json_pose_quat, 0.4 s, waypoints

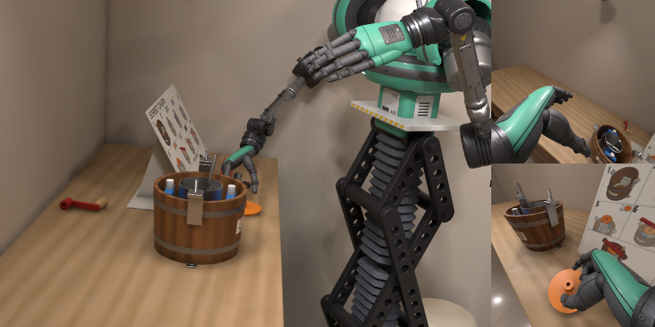R 381 -112 54, -3 65 -76, 100 5 0, 36, tips 15 12 124, 15 83 126, 6 44 74, -10 40 66, -21 39 60. L 438 411 488, 36 -68 -63, -91 -42 -6, 96, tips 15 12 123, 21 -106 124, 4 -106 125, -13 -107 122, -28 -104 102. Base. Camera 1021 1459 645, -36 -89 -29, -93 35 8
{"right": {"position": [0.381, -0.112, 0.054], "rotation": [0.249, -0.648, -0.679, -0.238], "gripper": 0.036, "thumb": [0.015, 0.012, 0.124], "index": [0.015, 0.083, 0.126], "middle": [0.006, 0.044, 0.074], "ring": [-0.010, 0.040, 0.066], "little": [-0.021, 0.039, 0.060]}, "left": {"position": [0.438, 0.411, 0.488], "rotation": [0.206, 0.755, -0.497, 0.375], "gripper": 0.096, "thumb": [0.015, 0.012, 0.123], "index": [0.021, -0.106, 0.124], "middle": [0.004, -0.106, 0.125], "ring": [-0.013, -0.107, 0.122], "little": [-0.028, -0.104, 0.102]}, "base": [0.000, 0.000, 0.000]}

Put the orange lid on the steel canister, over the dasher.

{"right": {"position": [0.381, -0.103, 0.030], "gripper": 0.028, "thumb": [0.015, 0.017, 0.124], "index": [0.015, 0.076, 0.126], "middle": [0.007, 0.044, 0.074], "little": [-0.022, 0.039, 0.059]}, "left": {"position": [0.439, 0.411, 0.488], "rotation": [0.205, 0.754, -0.497, 0.376]}}
